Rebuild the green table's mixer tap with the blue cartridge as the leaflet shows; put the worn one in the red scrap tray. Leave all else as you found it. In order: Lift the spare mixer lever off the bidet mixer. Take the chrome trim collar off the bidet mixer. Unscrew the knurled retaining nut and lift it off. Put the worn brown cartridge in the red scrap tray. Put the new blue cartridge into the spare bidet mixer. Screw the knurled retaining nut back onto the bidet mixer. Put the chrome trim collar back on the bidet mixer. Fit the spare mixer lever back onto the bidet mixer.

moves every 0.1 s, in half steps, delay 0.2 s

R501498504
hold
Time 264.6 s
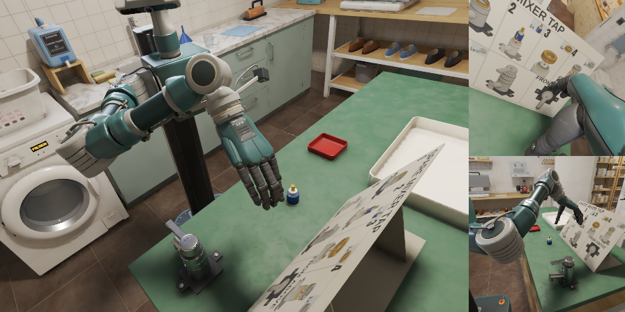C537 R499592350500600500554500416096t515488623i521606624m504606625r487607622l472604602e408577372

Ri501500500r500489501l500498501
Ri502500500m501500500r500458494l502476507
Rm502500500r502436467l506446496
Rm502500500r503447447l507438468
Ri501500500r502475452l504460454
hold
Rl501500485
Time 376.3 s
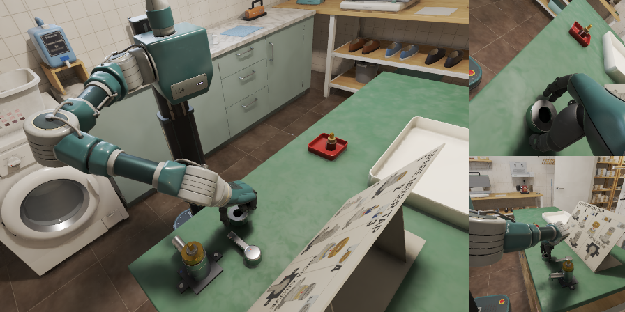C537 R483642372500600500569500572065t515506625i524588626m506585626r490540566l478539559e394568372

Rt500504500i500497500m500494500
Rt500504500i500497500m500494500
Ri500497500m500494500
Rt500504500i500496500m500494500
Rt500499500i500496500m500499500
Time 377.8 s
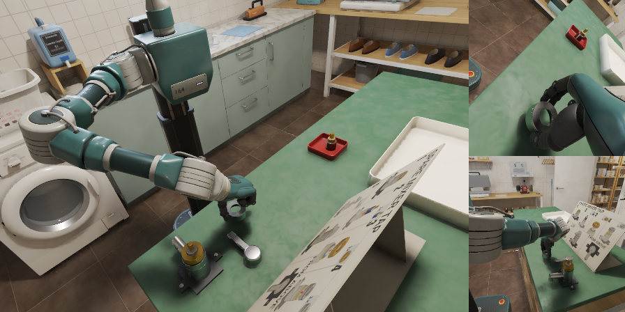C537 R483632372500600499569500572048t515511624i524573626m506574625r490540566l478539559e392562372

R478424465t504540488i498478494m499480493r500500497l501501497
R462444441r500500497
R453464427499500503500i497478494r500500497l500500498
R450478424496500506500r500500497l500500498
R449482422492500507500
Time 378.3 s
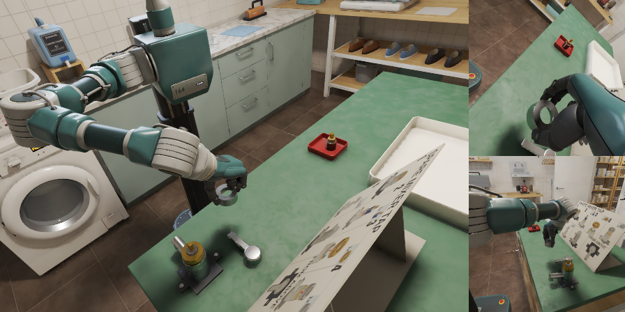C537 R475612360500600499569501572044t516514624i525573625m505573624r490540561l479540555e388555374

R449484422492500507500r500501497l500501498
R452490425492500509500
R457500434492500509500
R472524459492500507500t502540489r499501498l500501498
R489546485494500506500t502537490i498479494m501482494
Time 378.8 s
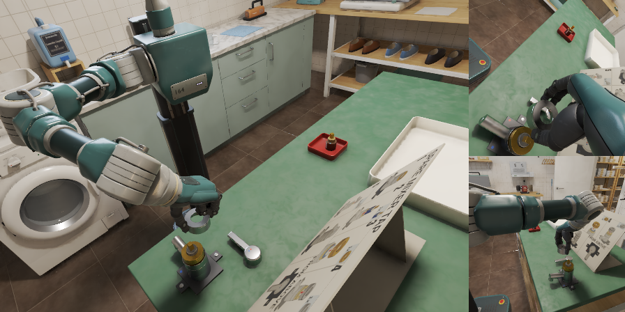C537 R463609340494600494569509572044t516514624i524573625m505573624r490541558l479541552e389555374

R497544499t501533492i498481495m501484495
R501532502t501529494i498484496m501486496r500502499
R501514504498500501500
R501504504
hold
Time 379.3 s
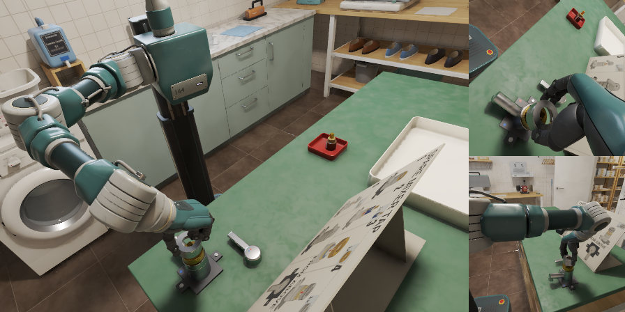C537 R460618336490599490568514572045t515513624i524573625m507573625r490543556l478542551e390558373

hold
R503502510494500496500
R505506515489500491500t502534492i497482496m499484495
R502506512491500492500t503538490i497480495m499483494
R502508506t504541488i497479494m499481493
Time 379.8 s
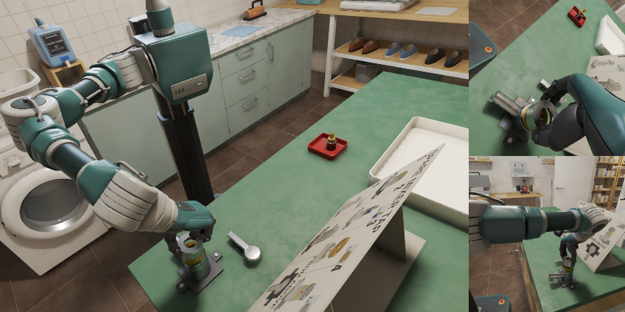C537 R461619337494599485569515571045t515513624i524572625m506573625r490543555l478542550e386558374

R500506500t503538489i498480494m500483494
R495504497t502530494i498484496m500487496
R492500496
R492500496
R492500496503500497500t503533492i497482495m500484495
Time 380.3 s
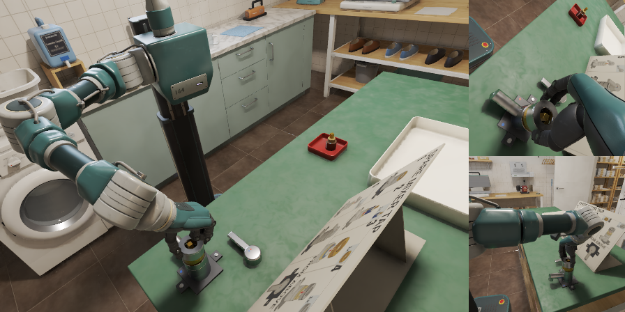C537 R460621336495599485569514571045t515513624i524573625m506573625r490543555l478542550e385559374

R492502496506500494500t503537490i497479494m500482494
R495504497508500491500t504540488i497477493m500480492
R497506499510500491500
R498508501508500491500m500480493
R501508502506500494500
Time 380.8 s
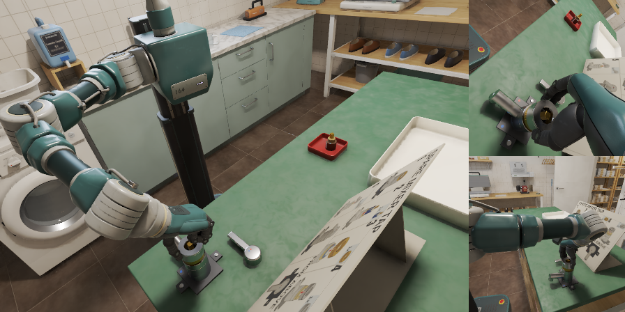C537 R460621336502600491569505572044t516514624i524573625m506573625r490543555l478542550e385562374

R501504504
hold
R501498504500500500500t502533492i498481495m500484495
Rt502529494i498484496m500486496
hold
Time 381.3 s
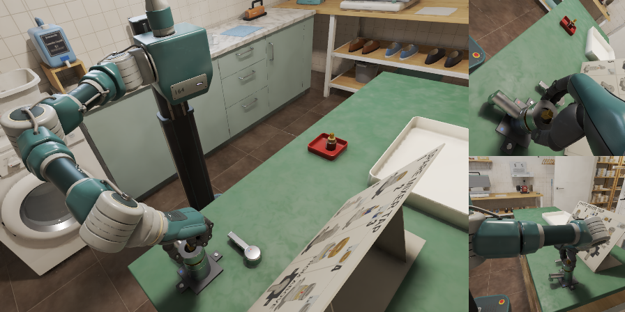C537 R460623336505600495569501572044t516513624i524573625m506573625r490543555l478542550e385563374

R501504504
R501512504
R501518504
R501518504
R499520504t502532493i498483496m500485495e506506498
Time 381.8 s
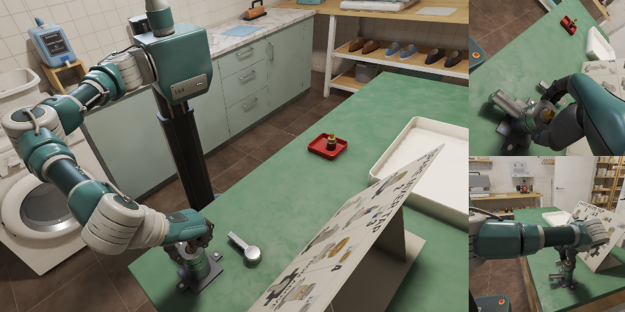C537 R460625336505600495569500572045t516513624i524573625m506573625r490543555l478542550e385564374

R499524503t502536491i498481495m499484495e510502497
R499526503t503540489i498480495m499483494e506508498
R499526503t503542488m499482494
hold
hold
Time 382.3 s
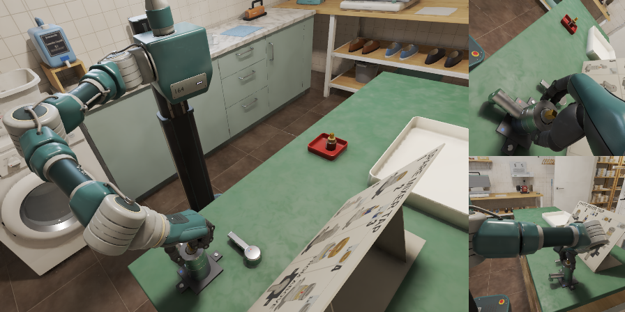C537 R460625336506600494569501572044t516512624i525571625m506572624r490543555l478542550e386564373

R499512503
R499500503
R499496503
R499492504
R501492504
R501492504t502538490i497481495m500482494
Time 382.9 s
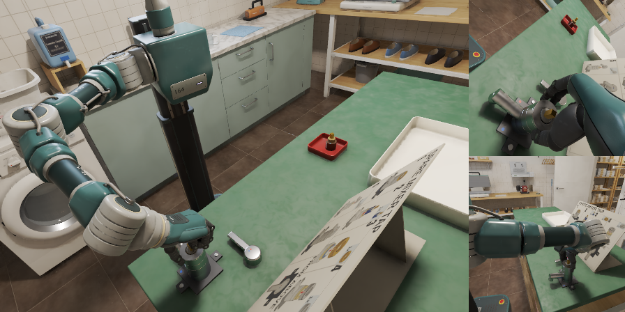C537 R460625336505600495569501572044t516513624i525572625m506573625r490543555l478542550e386563374

Rt502539489i497480494
Rt503541488i497479494m500481493
Rt502532493i498484496m500485495
R501494504t500511499i499494499m500495499
R501496504t500499500i500501500m500501500
Rt500499500i500501500
Rt500499500i500502500m500502500
Rt500499500i500502500m500502500
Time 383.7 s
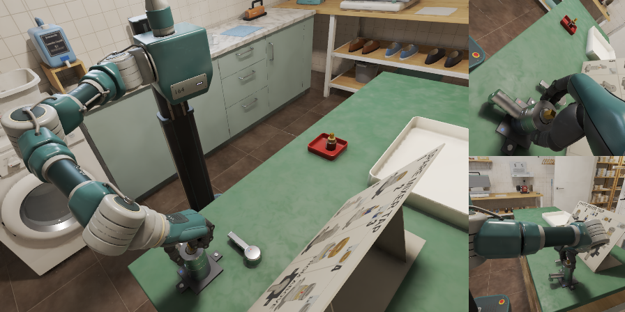C537 R460624336505600495569500572049t516510625i525574626m506574625r490543555l478542550e385563374

Rt500496500i499507500m500506500r500499501l500499501
Rt499493500i499511500m500511500r500499502l501497503
R499496504i499512500m500512500r500498506l500499504
R499476503501500502500t499497500r500499504l500499503
R501452502t500501500r500498507l500500506
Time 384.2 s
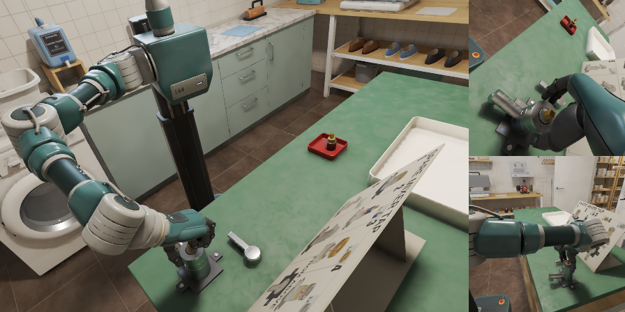C537 R460623336505600495569500572068t515504625i524586626m506586626r490542559l478540554e385563374

R509434503503500501500r500499505
R521432508503500503500r500499505
R550460511503502503500
R579494516l501500501
R590518519501504502500
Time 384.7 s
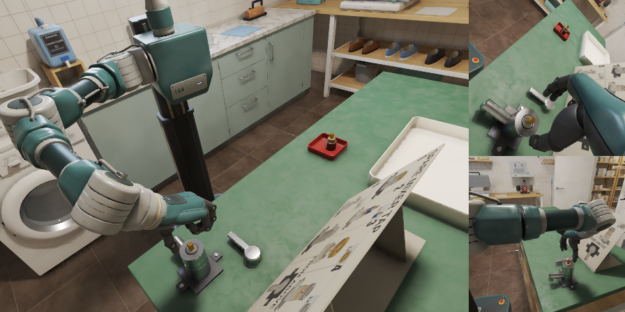C537 R467610337503600497570500572068t515505625i524588626m506588626r490540566l478539559e390558373

R590524519501504504500
R583530517
R575540515503502501500
R548550512
R521558508501502502500
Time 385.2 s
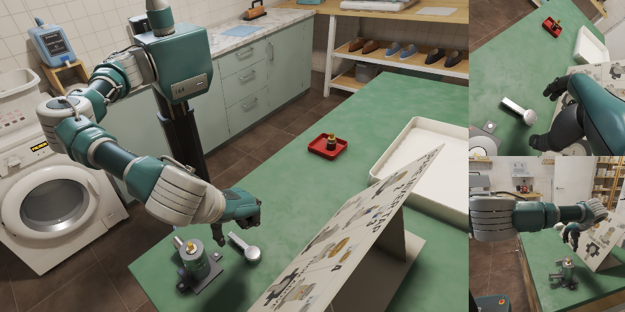C537 R489618341501600499571500570068t515505625i524588626m506588626r490540566l479539560e410562372

R506552504
R501538504
R499520504
hold
hold
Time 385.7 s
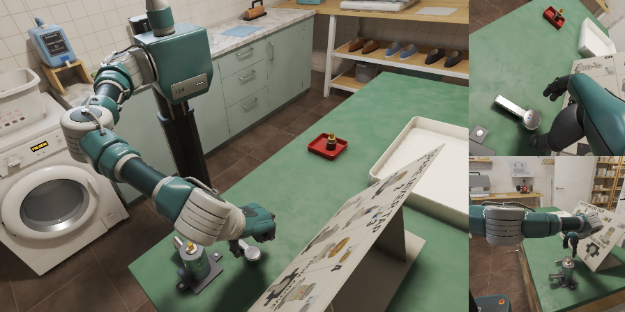C537 R491629342500600500572500569068t515505625i524588626m506588626r490540566l479539560e414568372

hold
hold
hold
R501498504
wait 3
R501516504t500504500i500496500m500495500
R501536504
R501544504m500495500
R501542504t499504500i500496500m500495500
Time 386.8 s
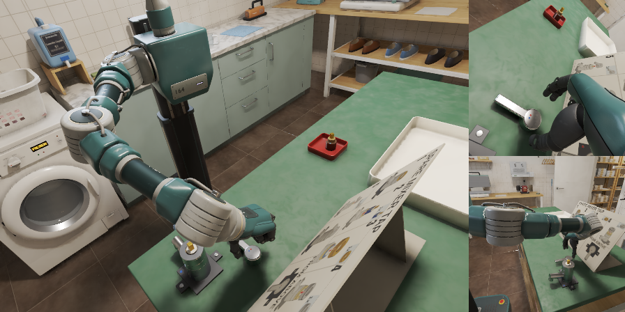C537 R491633342500600500572500569062t516508625i524585626m506585626r490540566l479539560e414570372

R499536504t499504500i500496500m500495500
R499526503i500496500m500495500
R499512503t500504500i500496500m500495500
R501502504t500504500i500495500m500495500
Rt500504500i500495500m500494500
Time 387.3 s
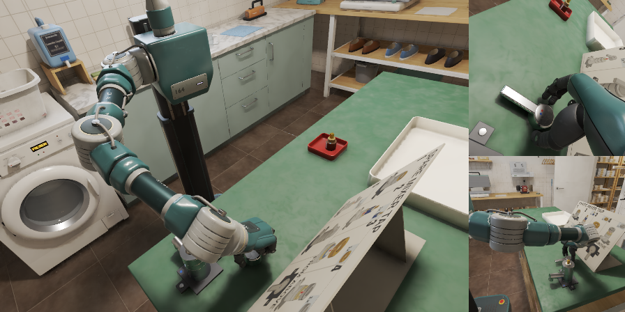C537 R492642342500600500572500569052t515512625i524580626m506578626r490540566l479539560e416574373

Rt500504500i500494500m500494500
Rt500504500i500494500m500494500
Rt500505500i500494500m500494500
Rt500505500i500494500m500499500
Rt500500499i500493500
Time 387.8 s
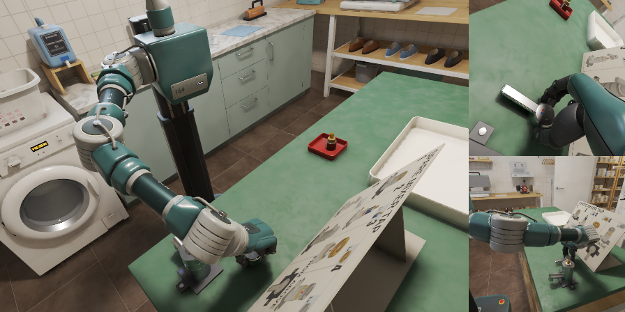C537 R492642342500600500572500569039t515517625i524572626m506571626r490540566l479539560e416574373

Rt500508499i500495499m500495498
Rt502524495i499489497m500487496r500500497l500500498
Rt503532492i498487496m499485495
R499496504i498487496r500500497l501500497
R499476504t503531491i498485495m499485494r500500497l501500497
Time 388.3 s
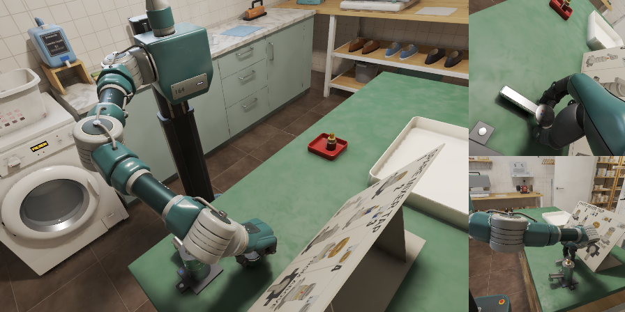C537 R492642342500600500572500569035t515518625i524568626m506568625r490540565l479539559e416574373

R501452502r500500497e501472497
R501430502t503531491m500484494r500500497l500500498
R499416503r500500497l500500498
R490404501
R474404498t503532490i497484495r500501497l500501498
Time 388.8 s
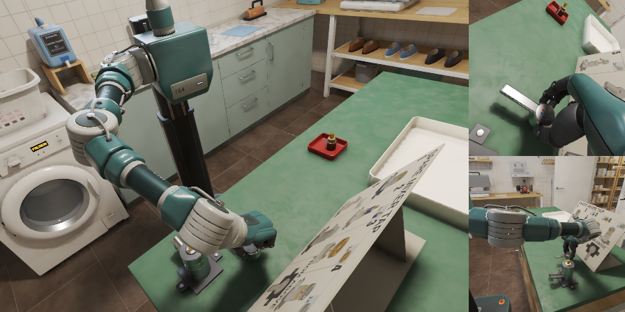C537 R492631342500600500572500569034t515519625i525568625m506568625r490540561l479540555e414566372

R445424493t503533490m500484494l500501498
R418446487t503534489i497483495m500483494
R404464483t503536488i497482494m500482493r499501499l500501499
R406474484t504538486i497481494m500481492l500501499
R420486488t504541485i497479493m499480491r500501499
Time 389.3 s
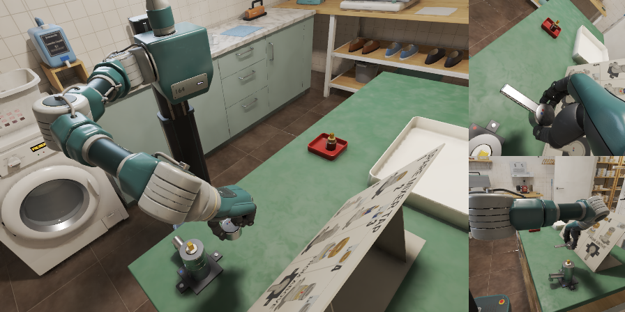C537 R474610338500600499572500569034t515520625i524569625m506568626r490541557l479541552e398557372

R436498492r500501499
R461512496
R483522499r500502499
R496516501
R499504503
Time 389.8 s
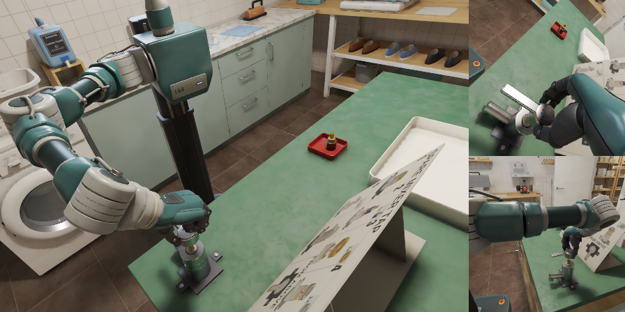C537 R460610335500600499572500569033t515520625i524568625m505568625r490542556l478542551e388558373

hold
hold
R502502506
R503506510500498500500
R501508508
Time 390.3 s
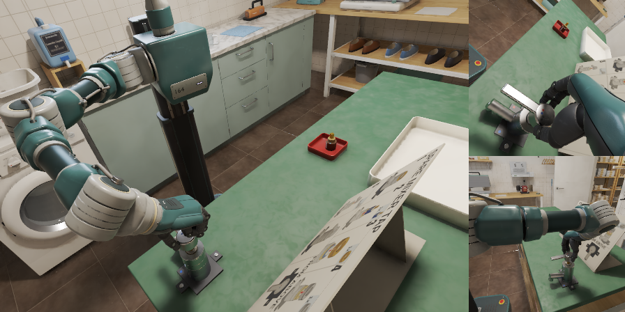C537 R460612335500600500572500569033t515520625i524568625m505568625r490543556l478542551e388559373

R499508504
R501508504
R501508504
R501508504
R499506504
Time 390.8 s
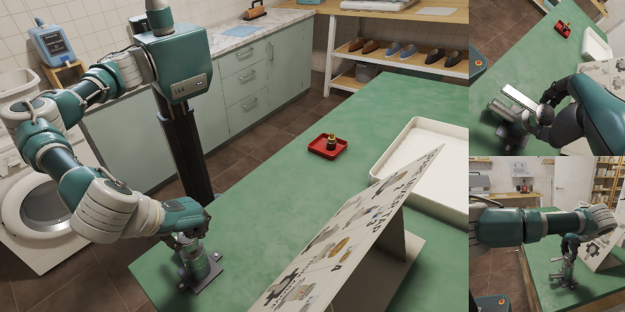C537 R460614336500600500571500570033t515520625i524568625m505568625r490543556l478542551e388560373

hold
R501500504
hold
hold
R501504504
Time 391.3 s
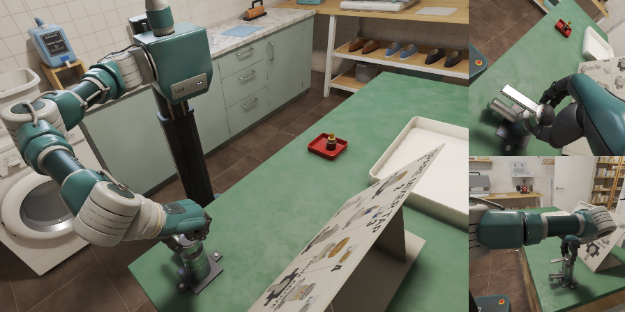C537 R460616336500600500571500570033t515520625i524568625m505568625r490543556l478542551e388560373

R501510504
R501514504
R499516504
R499516504
R499520504
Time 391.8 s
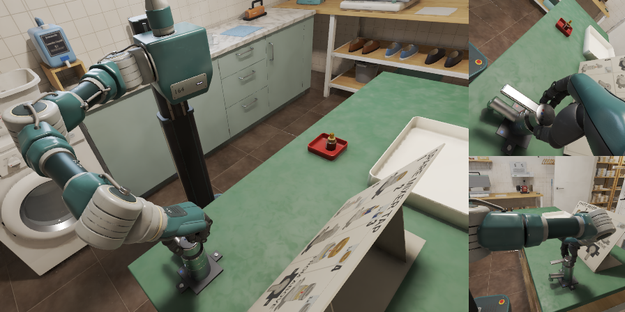C537 R460618336500600499571500570033t515520625i524568625m505568625r490543556l478542551e388561373

R499522504e508502498
R499524503e508504498
hold
hold
hold
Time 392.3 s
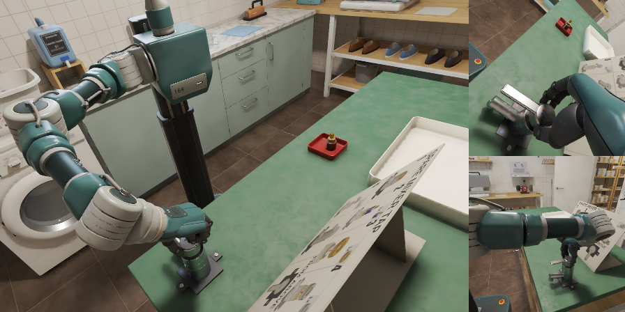C537 R460618336500600499571500570033t515519625i524567625m505567624r490543556l478542551e389561373

R499510504
R499500504
R499494504
R499490504
hold
hold
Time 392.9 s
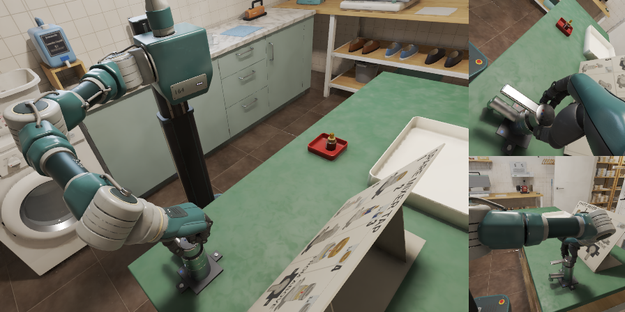C537 R460618336499600500571501570033t515519625i524568625m505567625r490543556l478542551e388560373

Rt503532490i498485495m501485494
R500494506t501511498i499495499m500495498
Rt500499500i500501500m500501500
Rt500499500
Rt500499500i500502500m500502500
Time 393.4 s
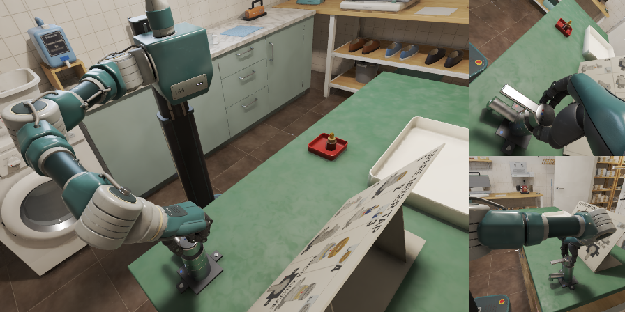C537 R460617336500600499571500570035t514518625i524568625m505568625r490543556l478542551e388560373

R501500502t500499500i500502500m500502500
Rt501496500i500506500m500506500r500499501l500499501
R501496504t501492499i500511500m501511500r500499502l500499504
R501474504t501490500i500515500m501515500r500498506l500499503
R499450504t500491500i500513500m501513500r500499504l501499506
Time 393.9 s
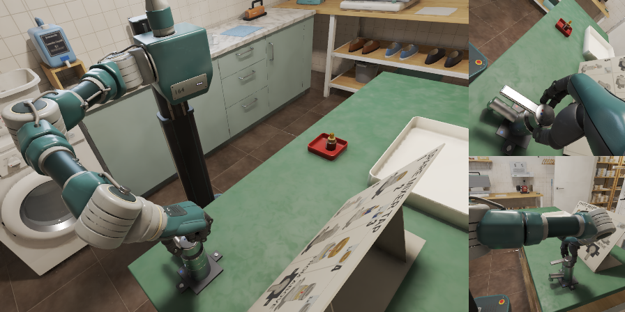C537 R460617336500600500571500570044t515514625i524573626m505573625r490543556l478541552e388560373

R501430508t500495500m501508500r500498506
R501420516r500499505
R500420534l500500502
R498428551
R498440559502500499500r500500501
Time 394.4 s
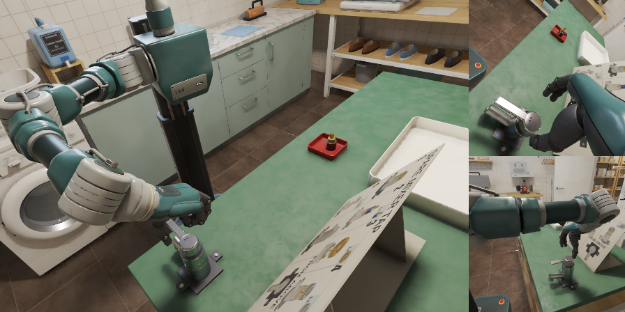C537 R460601338500600499571500570068t515505624i524588626m506588625r490540564l479540558e385553375

R498454559l500499501
R499466549
R501476535500500500500
R501486521
hold
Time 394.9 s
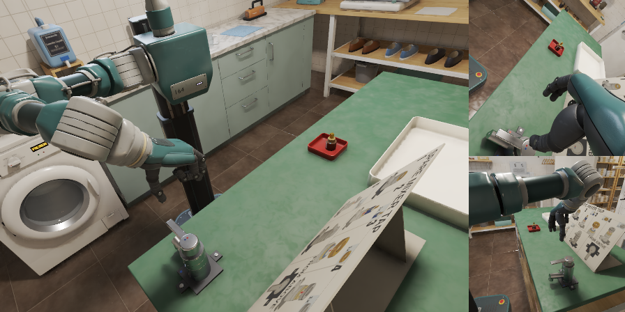C537 R459588352500600500571500570068t515505624i524588626m506588625r490540566l478539560e377548378

hold
hold
R502518487t500505500i499496500m500495500
R503538470
R502554455t500505500i500496500m500496500
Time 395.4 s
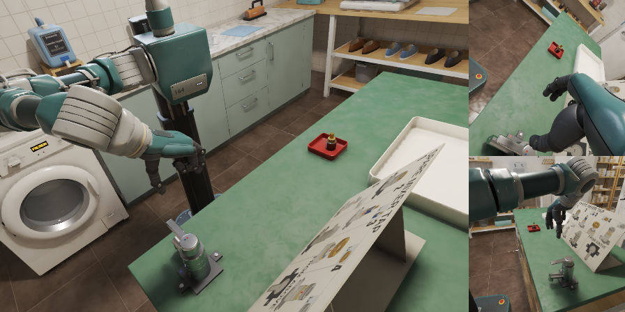C537 R459587353500600500571500570068t515505624i524588626m506588625r490540566l478539560e378549378

R502562449t500505500m500498500e532518487
R501570447t500512500i500495500m500495499r500500498l501501498
R503570451t499500500i500499500m500500499r499500500l501500500
R501568466t500497500m500501500
R499562485t500494500l500500501
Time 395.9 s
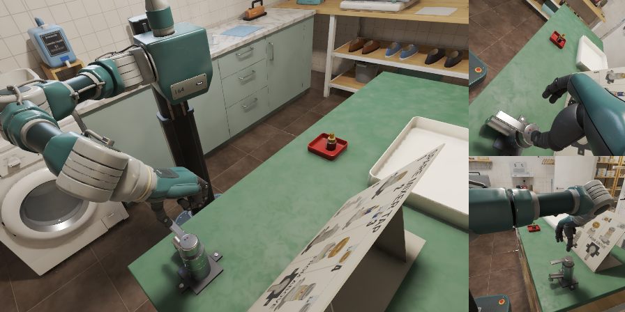C537 R460604339500600501571500570051t515515624i524582626m506581625r490540565l479539559e387555374

R499548498r500500501
R499534504
R501518504
hold
hold
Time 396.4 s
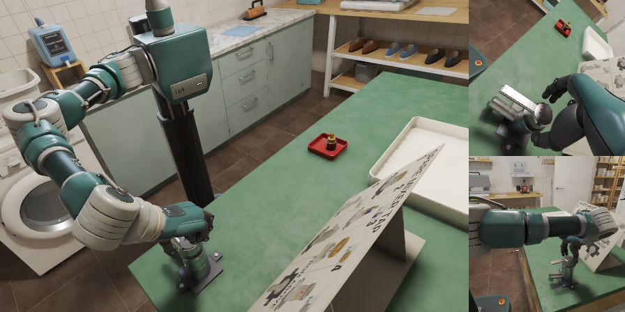C537 R460618335500600500571500570057t515511624i524583626m506583625r490540566l479539560e389561373

hold
Rt500503500i500497500m500497500
Rt500505500i500495500m500495500
Rt500505500m500495500
Rt500505500i500495500m500495500
Rt500504500i500495500m500495500
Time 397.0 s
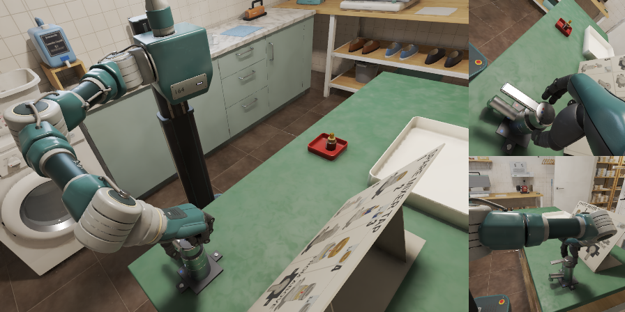C537 R460618335500600500571500570050t515514624i524579626m506579625r490540566l479539560e389561373

R499498504t500504500i500494500m500495500
Rt500504500i500494500m500495500
Rt500504500i500494500m500495500
Rt500499500i500499500m500495500
Rt500501500i500498500m500499500
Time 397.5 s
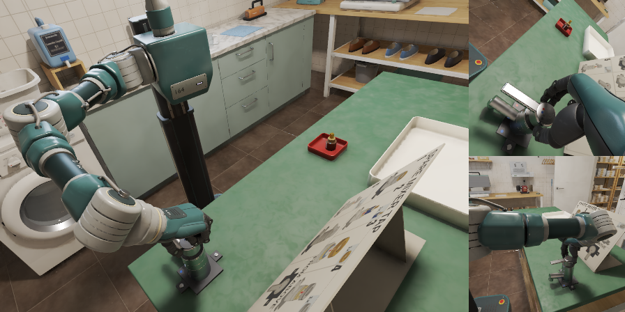C537 R460618335500600500571500570038t515519625i524572626m506572625r490540566l479539560e388561373

Rt501515497i499492498m500494498r500500499l500500499
Rt502530492i498485496m500488495r500500497l500500497
Ri498485496l501500497
Rt503529492i498484496m499486496r500500497
Rt503529491i498483495m499486495r500500497l501501497
hold
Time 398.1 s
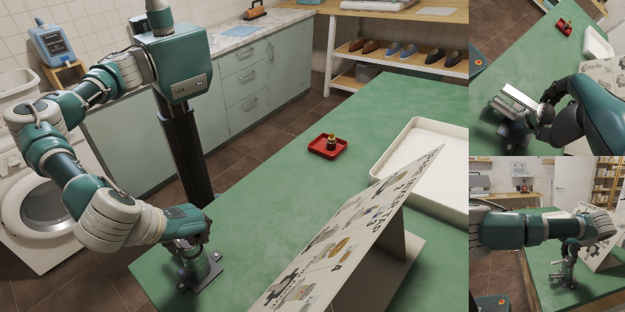C537 R460618335500600500571500570034t515521624i524570626m506570625r490540563l479539557e388561373

Rr500500497
Rr500501497l500500498
R501502504
R501508504
R501512504r500501498l500501498
R501518504t503533489i497482495m500486495
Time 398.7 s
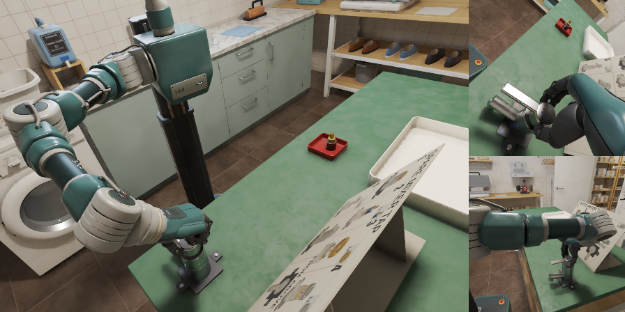C537 R460618335501600500571500570034t515521624i524570625m505569625r490541558l479540553e388561373

R501522502t504537487i497481494m500484494
R499524503t504540485i497480494m500483494r500501499l500501499
R499526503
hold
R501526504r499501499
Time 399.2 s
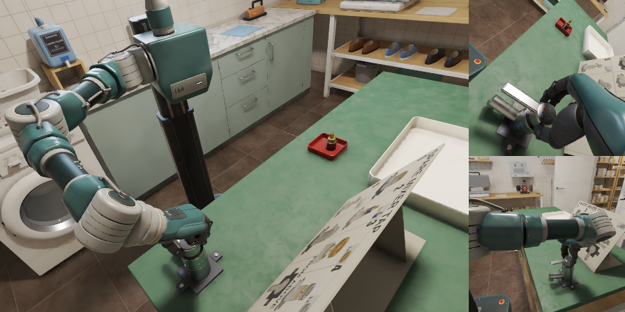C537 R460619335501600500572500570033t515521624i524570625m506569624r490542556l478542551e389561373

hold
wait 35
R501512504
R501498504
R501492504
R501488504
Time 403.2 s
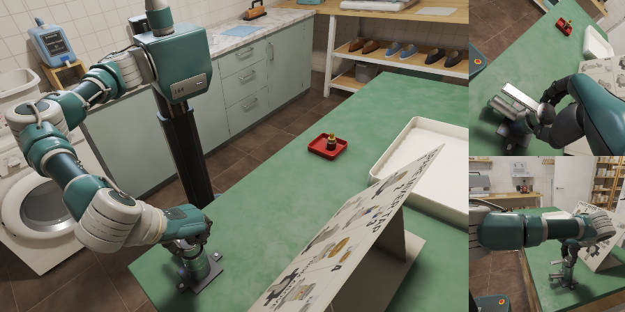C537 R460618335500600500571500570034t515521624i524570625m506569625r489543556l478542551e389561373

hold
hold
R502492506t503530491i498484496m500486495
R501496504t501511498i499494499m500495498
R501496504t500499500i500501500m500501500
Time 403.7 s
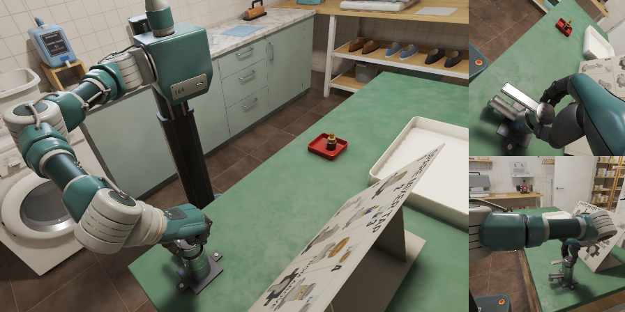C537 R460618335500600500571500570034t515521624i524570625m506570625r489543556l478542551e388561373

Rt500499500i500501500m500501500
Rt500499500i500502500m500502500
Rt500499500i500502500m500502500
Rt500496500i500506500m500506500r500499501l500499501
Rt500491500i500510500m500511500r501497503l500500503
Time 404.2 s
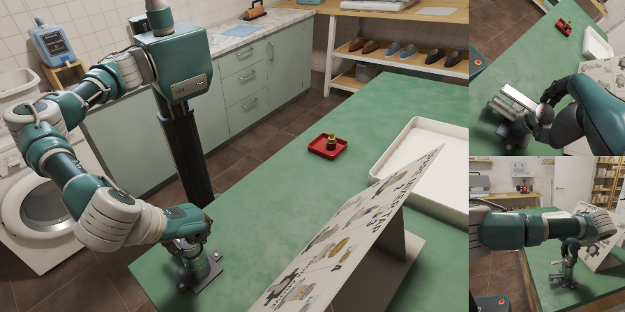C537 R460617335500600500571500570040t515518624i524573626m506572625r489543556l478542551e388561373

Rt500487500i499514500m500515500r500498506l500499504
Rt500490500r500499504l501498506
Rt500495500r500500503
R501496504r500500502l501499502
R501472504r500500502l500500502
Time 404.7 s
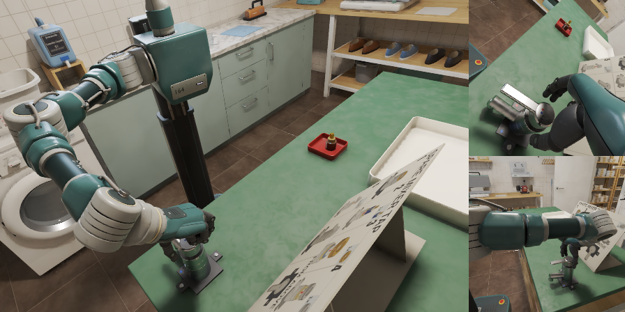C537 R460618335500600500571500570067t515505625i524587626m506588625r490540561l478540557e388561373

R501446504r500500502
R499428509r500500502
R499420517r500500502l501500501
R499420536r500500502
R500428552
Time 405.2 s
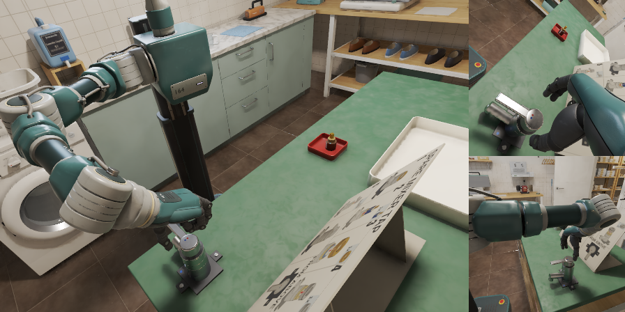C537 R459603337500600500571500570068t515505625i523588626m506588625r490540564l478540559e387555374

R498442559r500500501e470472512
R500454559
R499466549
R499474536
R501486521
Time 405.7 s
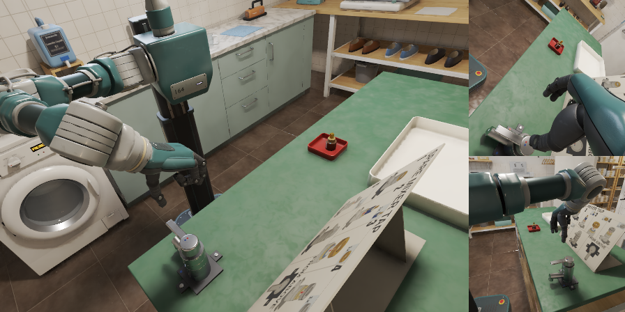C537 R459588351500600499571500570068t515505625i523588626m506588625r490540566l479540559e378548377

hold
hold
hold
hold
hold
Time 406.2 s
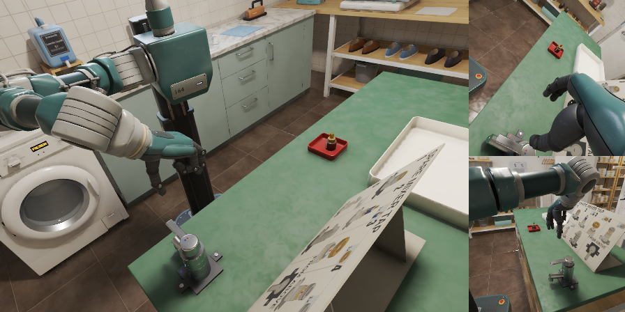C537 R459587353500600500571500570068t515505625i523588626m506588625r490540566l479540559e377548378

hold
hold
hold
hold
hold
